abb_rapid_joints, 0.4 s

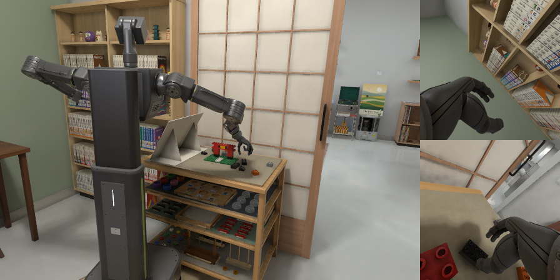R joints 31 66 -56 85 32 -75 109, 450 -526 79, 0 0 -100, 17 -99 0, 41, tips 13 12 104, 20 66 105, 5 66 105, -8 34 56, -18 33 50. L joints 38 108 -69 117 -15 -54 124, 441 599 346, 54 45 -71, -55 -45 -71, 41, tips 13 -12 104, 20 -66 105, 5 -66 105, -8 -33 55, -18 -33 50. Torso joints 772. Base. Camera -1158 -622 578, 95 19 -25, 20 -98 3
T_ROB_R: MoveAbsJ [31.0,66.1,-56.3,85.1,32.0,-75.2,109.3], vmax, fine, tool0;
T_ROB_R: g_MoveTo 41.4;
T_ROB_R: Set_thumb [12.7,12.3,104.2];
T_ROB_R: Set_index [20.0,66.3,105.2];
T_ROB_R: Set_middle [5.5,66.5,104.9];
T_ROB_R: Set_ring [-8.3,33.8,55.6];
T_ROB_R: Set_little [-18.1,32.8,50.4];
T_ROB_L: MoveAbsJ [37.8,108.0,-68.5,117.4,-14.9,-54.2,124.2], vmax, fine, tool0;
T_ROB_L: g_MoveTo 41.1;
T_ROB_L: Set_thumb [12.5,-12.2,104.5];
T_ROB_L: Set_index [20.2,-65.8,105.4];
T_ROB_L: Set_middle [5.1,-66.1,105.1];
T_ROB_L: Set_ring [-8.2,-33.4,55.3];
T_ROB_L: Set_little [-18.0,-32.5,50.3];
Set_torso [771.8];
Set_base [0.0,0.0,0.0];

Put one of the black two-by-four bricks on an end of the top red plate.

T_ROB_R: MoveAbsJ [30.6,65.3,-56.5,83.9,31.2,-74.9,110.2], vmax, fine, tool0;
T_ROB_R: g_MoveTo 41.3;
T_ROB_R: Set_thumb [12.8,12.0,104.2];
T_ROB_R: Set_middle [5.5,67.2,105.1];
T_ROB_R: Set_ring [-8.3,33.8,56.2];
T_ROB_R: Set_little [-17.6,32.9,50.7];
T_ROB_L: MoveAbsJ [37.8,108.0,-68.6,117.4,-14.9,-54.2,124.3], vmax, fine, tool0;
T_ROB_L: g_MoveTo 41.2;
T_ROB_L: Set_thumb [12.7,-12.0,104.5];
T_ROB_L: Set_little [-17.4,-32.4,49.8];
Set_base [-0.1,-0.1,0.0];
